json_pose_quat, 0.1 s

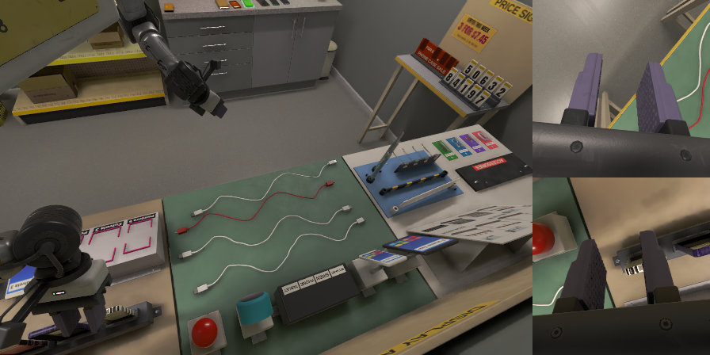R 188 -307 274, 25 -52 -82, -91 -42 0, 32. L 188 305 274, 24 52 -82, 91 -42 0, 32. Base. Camera 468 -278 788, -9 58 -81, 96 26 8
{"right": {"position": [0.188, -0.307, 0.274], "rotation": [0.160, 0.803, -0.514, 0.255], "gripper": 0.032}, "left": {"position": [0.188, 0.305, 0.274], "rotation": [0.162, -0.804, -0.512, -0.254], "gripper": 0.032}, "base": [0.000, 0.000, 0.000]}

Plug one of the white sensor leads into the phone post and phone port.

{"right": {"position": [0.188, -0.306, 0.274], "rotation": [0.161, 0.803, -0.514, 0.255]}, "left": {"position": [0.187, 0.306, 0.274], "rotation": [0.161, -0.805, -0.512, -0.254]}, "base": [0.051, 0.037, -0.128]}
